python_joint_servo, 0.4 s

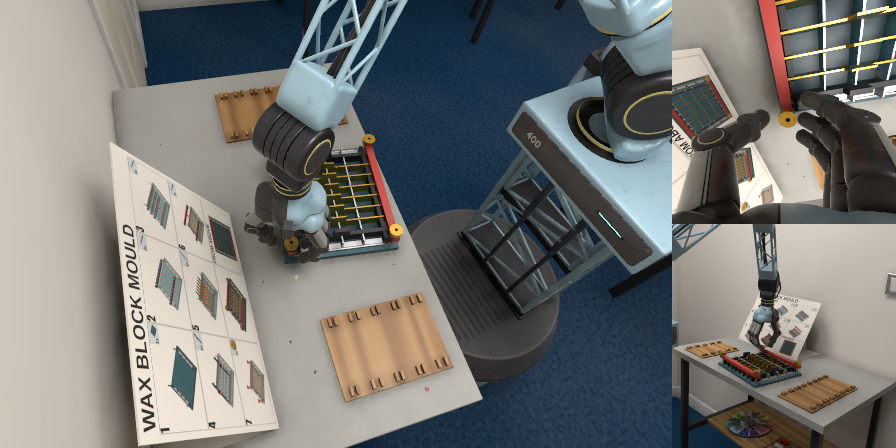R joints 39 43 37 113 -41 39 -126, 654 -112 871, 0 -1 -100, -87 49 0, 38, tips 0 -32 176, 30 29 178, 0 29 178, -30 30 179. Torso joints 505. Camera 836 243 1610, -32 -40 -86, -88 46 11
arm.servo_j([0.684, 0.743, 0.641, 1.967, -0.718, 0.673, -2.207])
arm.gripper.move(0.038)
arm.move_thumb(0.000, -0.032, 0.176)
arm.move_index(0.030, 0.029, 0.178)
arm.move_middle(0.000, 0.029, 0.178)
arm.move_ring(-0.030, 0.030, 0.179)
torso.move(0.505)

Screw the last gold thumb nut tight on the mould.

arm.servo_j([0.658, 0.749, 0.633, 1.969, -0.722, 0.664, -2.178])
arm.gripper.move(0.019)
arm.move_thumb(0.000, -0.022, 0.176)
arm.move_index(0.030, 0.018, 0.178)
arm.move_middle(0.000, 0.018, 0.178)
arm.move_ring(-0.030, 0.018, 0.179)
